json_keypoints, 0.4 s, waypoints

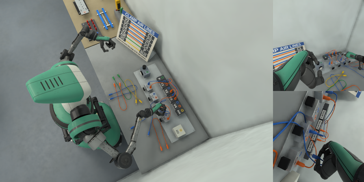R 606 -293 111, 66 -64 -40, 69 72 0, 0, tips 18 35 106, 19 56 107, 7 45 63, -11 43 55, -22 42 51. L 404 255 323, 8 -70 -71, -97 9 -21, 13, tips 17 -27 107, 18 -66 108, 6 -43 75, -10 -40 66, -22 -39 60. Base. Camera 248 -505 1425, 16 33 -93, 90 -43 0
{"right": {"points": [527.0, -217.1, 158.5, 599.4, -300.7, 110.8, 613.3, -286.1, 110.7], "thumb": [18.2, 35.4, 105.7], "index": [18.6, 56.4, 107.5], "middle": [6.8, 44.7, 62.5], "ring": [-10.7, 43.4, 55.4], "little": [-22.2, 41.6, 50.9]}, "left": {"points": [394.2, 339.4, 408.2, 388.3, 256.5, 320.0, 420.0, 253.5, 326.7], "thumb": [17.4, -27.4, 106.9], "index": [17.7, -66.5, 107.8], "middle": [6.2, -43.4, 74.6], "ring": [-9.8, -40.1, 66.5], "little": [-21.5, -38.7, 59.8]}, "base": [0.0, 0.0, 0.000]}

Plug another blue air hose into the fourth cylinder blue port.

{"right": {"points": [533.0, -221.6, 143.0, 604.8, -305.8, 95.6, 618.8, -291.5, 95.6], "thumb": [20.2, 44.8, 101.9], "index": [21.2, 45.0, 100.7], "middle": [6.8, 45.2, 62.0], "ring": [-9.9, 43.6, 55.5], "little": [-22.3, 42.6, 49.9]}, "left": {"points": [394.1, 339.2, 408.4, 388.2, 256.3, 320.3, 419.8, 253.3, 327.0], "thumb": [17.5, -27.9, 106.5], "middle": [5.5, -43.5, 74.2], "ring": [-9.8, -39.4, 65.9], "little": [-21.3, -38.7, 59.1]}, "base": [-0.2, 0.3, 0.000]}
